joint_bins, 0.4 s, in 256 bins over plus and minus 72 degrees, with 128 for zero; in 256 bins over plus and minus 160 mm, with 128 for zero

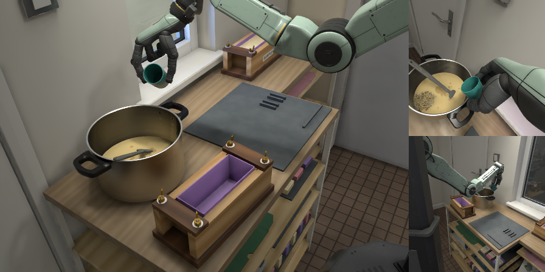R joints 42 42 72 22 -82 -11, 691 -401 241, 9 21 -97, 92 -39 0, 44, tips 20 21 149, 31 84 150, 8 84 150, -13 52 68. Torso joints 682. Base. Camera 757 498 703, -17 -78 -60, -97 24 -4

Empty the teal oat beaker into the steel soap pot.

135 124 132 129 134 150 64 128 128 128 128 128 128 128 128 128 128 128 128 128 128 128 128
